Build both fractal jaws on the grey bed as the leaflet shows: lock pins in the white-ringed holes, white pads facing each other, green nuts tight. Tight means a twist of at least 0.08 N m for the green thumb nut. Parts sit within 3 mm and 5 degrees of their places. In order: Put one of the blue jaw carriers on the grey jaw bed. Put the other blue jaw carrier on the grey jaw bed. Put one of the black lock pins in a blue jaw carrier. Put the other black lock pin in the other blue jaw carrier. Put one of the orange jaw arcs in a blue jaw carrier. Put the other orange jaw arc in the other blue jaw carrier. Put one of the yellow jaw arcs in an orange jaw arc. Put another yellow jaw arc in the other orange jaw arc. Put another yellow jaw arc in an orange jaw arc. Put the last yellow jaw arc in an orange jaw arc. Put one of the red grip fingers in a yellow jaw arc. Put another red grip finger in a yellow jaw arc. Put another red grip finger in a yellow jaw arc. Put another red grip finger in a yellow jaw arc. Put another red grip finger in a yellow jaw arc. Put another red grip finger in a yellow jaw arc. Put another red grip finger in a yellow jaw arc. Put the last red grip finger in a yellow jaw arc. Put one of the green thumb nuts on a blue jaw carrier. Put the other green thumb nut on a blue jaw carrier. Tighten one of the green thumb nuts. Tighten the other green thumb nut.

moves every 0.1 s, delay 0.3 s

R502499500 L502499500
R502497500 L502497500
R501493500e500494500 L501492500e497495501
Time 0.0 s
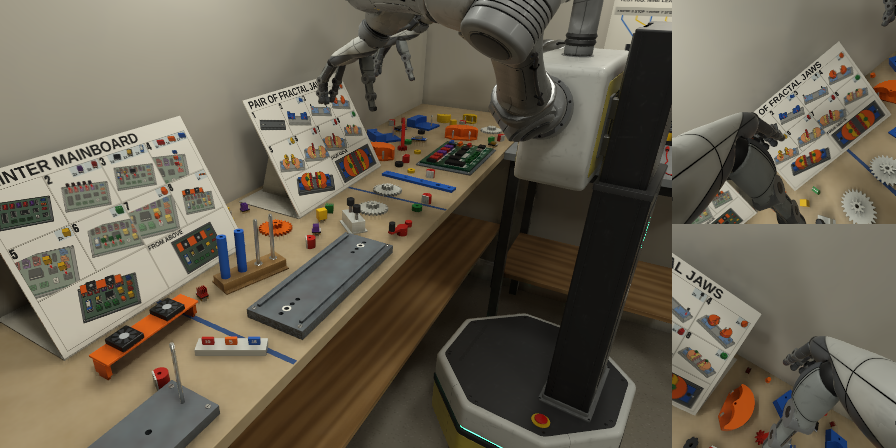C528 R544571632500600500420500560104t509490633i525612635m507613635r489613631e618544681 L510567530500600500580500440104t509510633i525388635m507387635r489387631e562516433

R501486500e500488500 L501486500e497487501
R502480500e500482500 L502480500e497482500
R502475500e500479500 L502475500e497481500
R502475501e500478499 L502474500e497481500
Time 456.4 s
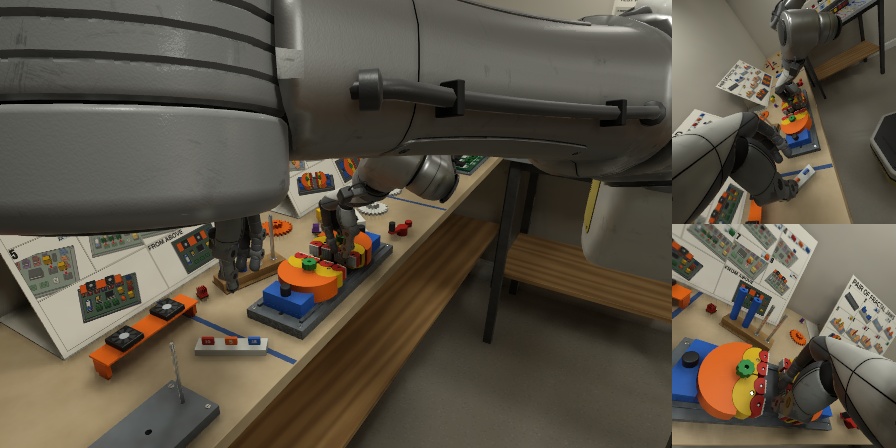C528 R503615448500600500440500580004t516535635i517565635m507547581r489544572e561561505 L471590389500600500479500402034t515474634i526424635m506424635r489457571e487507286

R501506500e497494500
R500502499e497496499
R500500499
hold
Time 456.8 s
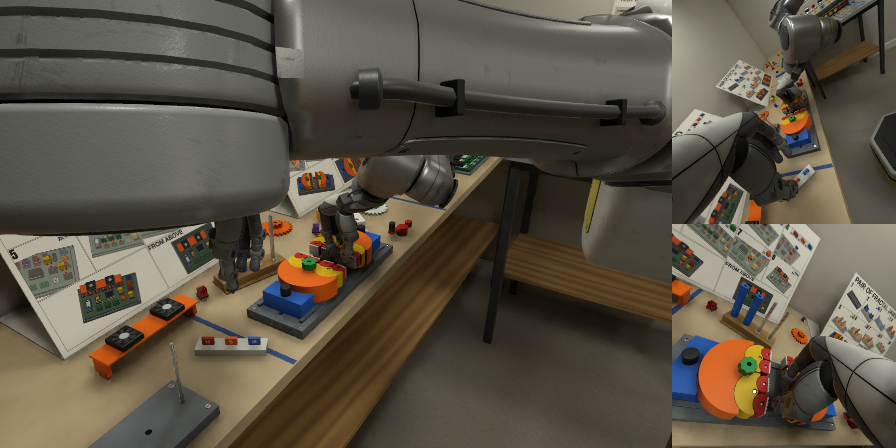C528 R503618448500600500440500580004t516535635i517565635m507547581r489544572e560559505 L471590389501600500479500402034t515474634i526424635m506424635r489457571e487507286

R500499500
hold
R501499500
hold
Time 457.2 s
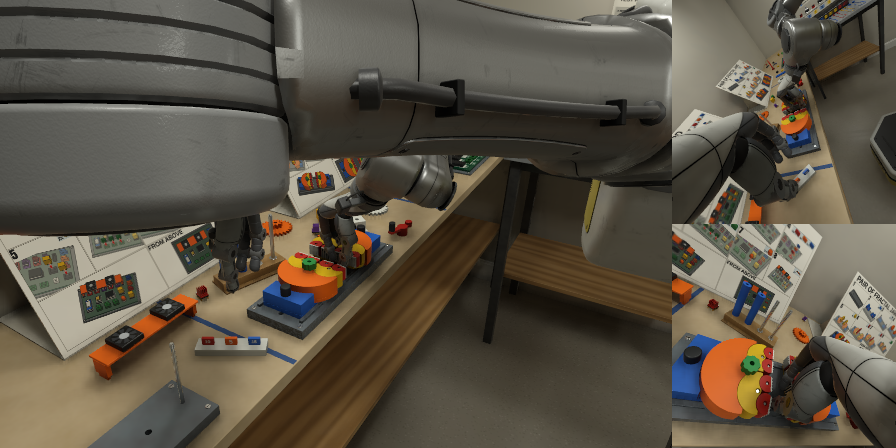C528 R502619448500600500440500580004t516535635i517565635m507547581r489544572e559558505 L471590389501600500479500402034t515474634i526424635m506424635r489457571e487507286

R502499500
R503499501
R503499501
R503497502
R502494502
R501489501e496488501
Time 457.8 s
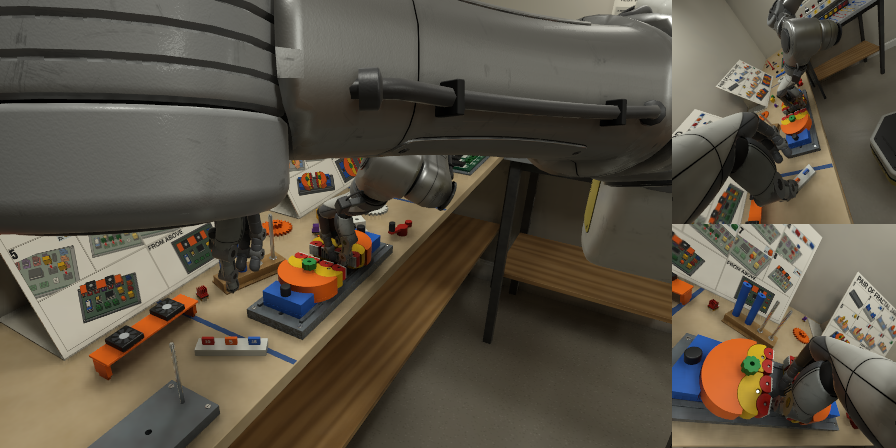C528 R502619448500600500440500580004t516535635i517565635m507547581r489544572e560558505 L471590389500600500479500402034t515474634i526424635m506424635r489457571e487507286

R501488500e494485500
R502492500e496490500
hold
hold
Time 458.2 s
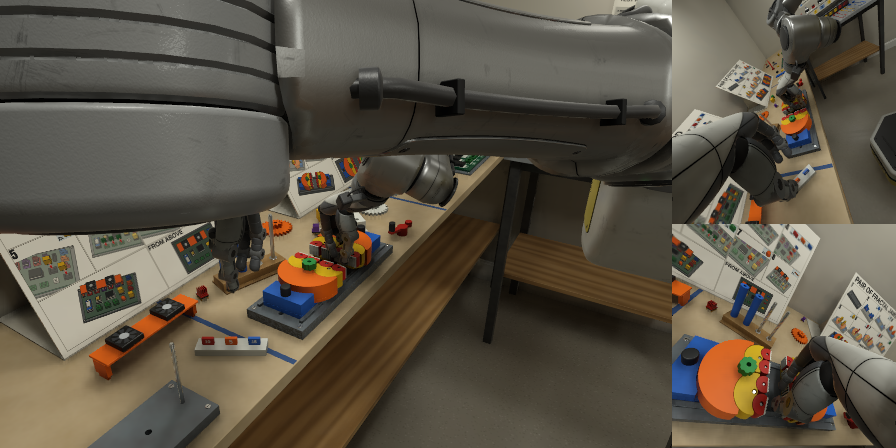C528 R503617449500600500440500580004t516535635i517565635m507547581r489544572e559556506 L471590389500600500479500402034t515474634i526424635m506424635r489457571e487507286

hold
hold
R501504500
R501509500
R501509500
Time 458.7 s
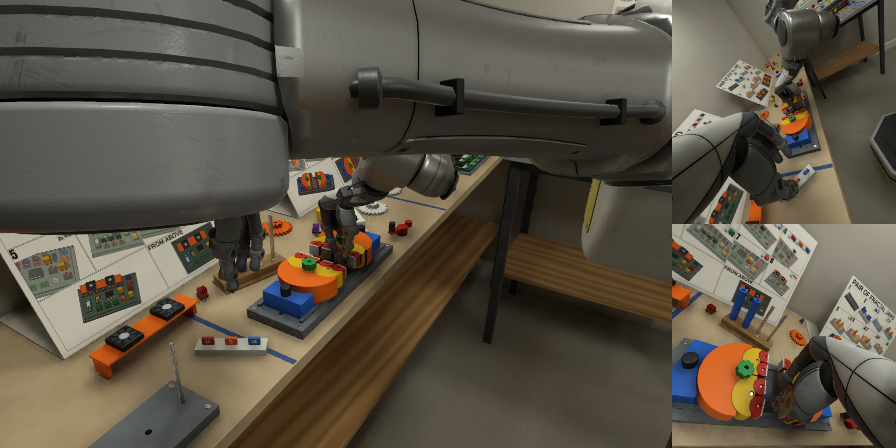C528 R503615448500600500440500580004t516535635i517565635m507547581r489544572e559553506 L471590389501600500479500402034t515474634i526424635m506424635r489457571e487507286

R501507500
R500503500
R499501499
R499499499
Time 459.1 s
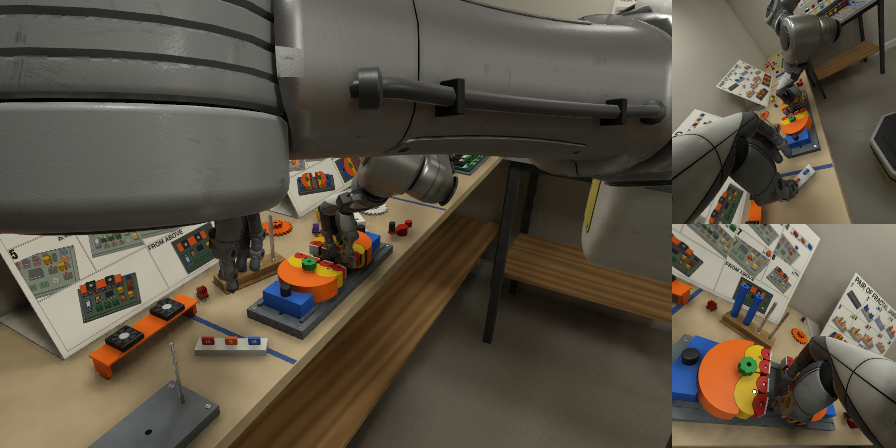C528 R503618448500600500440500580004t516535635i517565635m507547581r489544572e559555506 L471590389500600500479500402034t515474634i526424635m506424635r489457571e487507286

R500499499
hold
hold
hold
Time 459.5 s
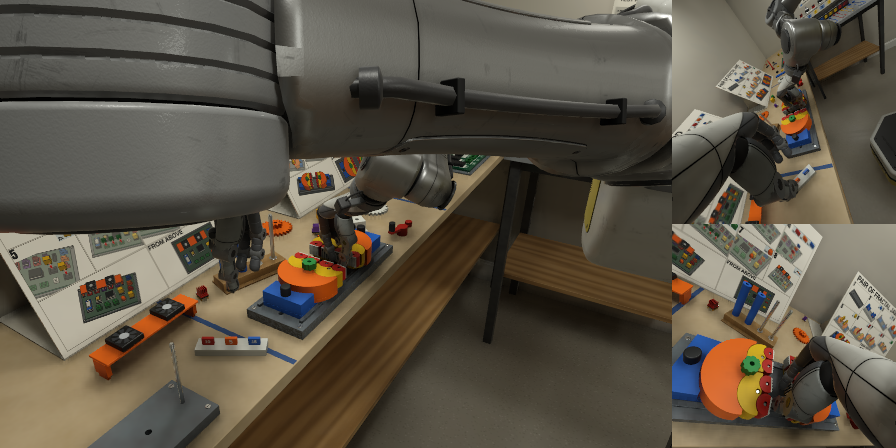C528 R502619448500600500440500580004t516535635i517565635m507547581r489544572e559556505 L471590389500600500479500402034t515474634i526424635m506424635r489457571e487507286

hold
R502499500
R503499501
R503497502
R502495502
R502490501e497489501
R502488500e495484502
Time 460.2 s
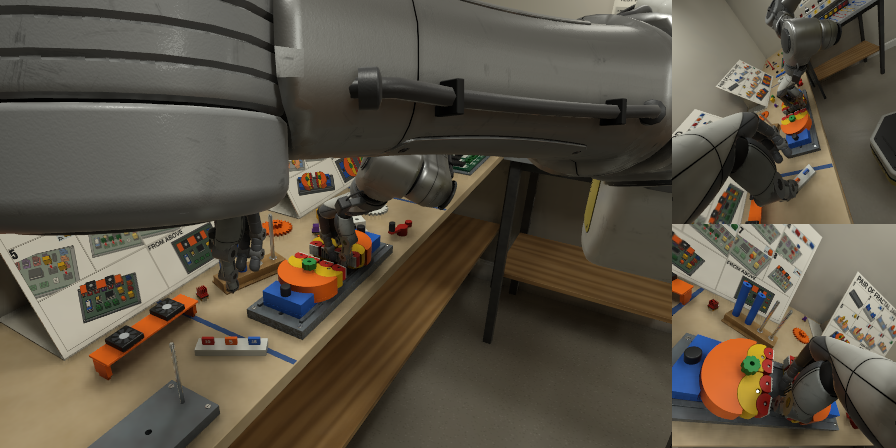C528 R502619448500600500440500580004t516535635i517565635m507547581r489544572e559556505 L471590389501600500479500402034t515474634i526424635m506424635r489457571e487507286

R502491500e496488501
hold
hold
hold
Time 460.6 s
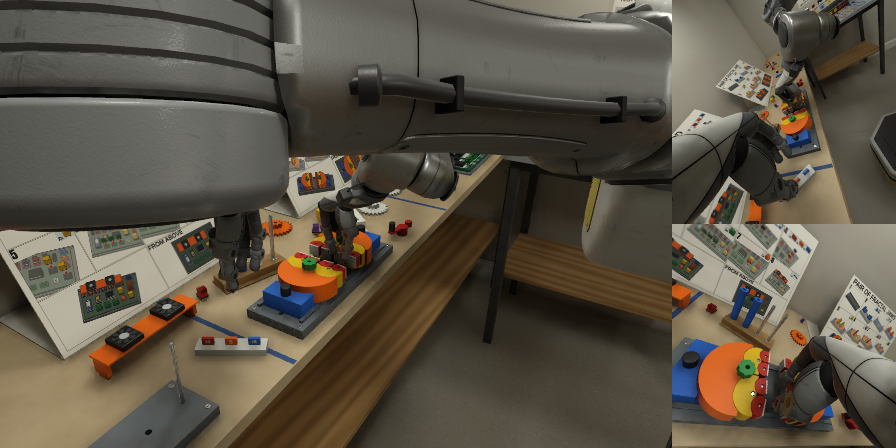C528 R503616448500600500440500580004t516535635i517565635m507547581r489544572e558552506 L471590389501600500479500402034t515474634i526424635m506424635r489457571e486506286

hold
R502504500
R502508500
R501509501
R501507501
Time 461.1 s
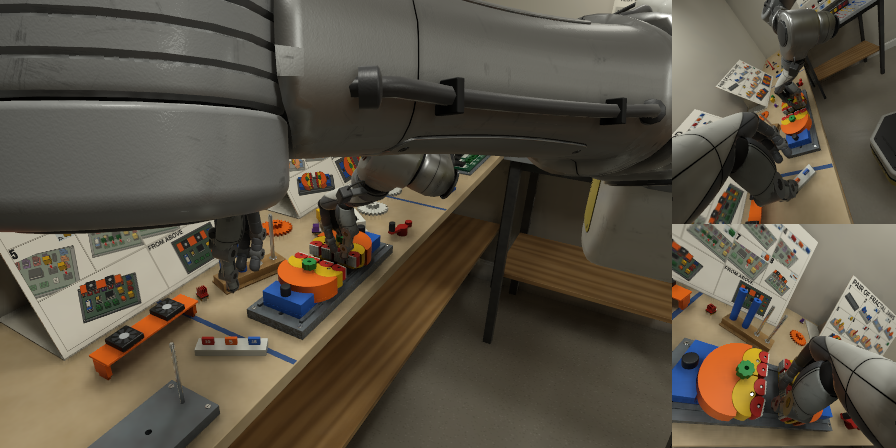C528 R503615448500600500440500580004t516535635i517565635m507547581r489544572e558551506 L471590389500600500479500402034t515474634i526424635m506424635r489457571e487507286

R500504499
R499501498
R499499499
R499499500
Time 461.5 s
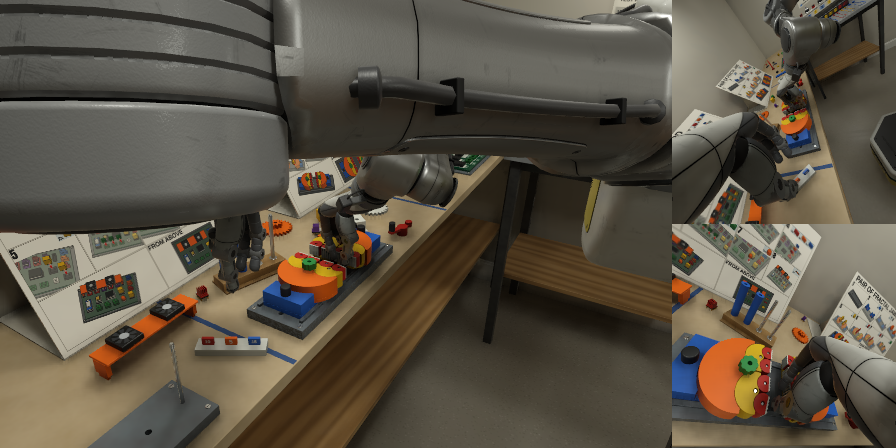C528 R503619448500600500440500580004t516535635i517565635m507547581r489544572e558553506 L471590389500600500479500402034t515474634i526424635m506424635r489457571e487507286

R500499500
hold
hold
hold
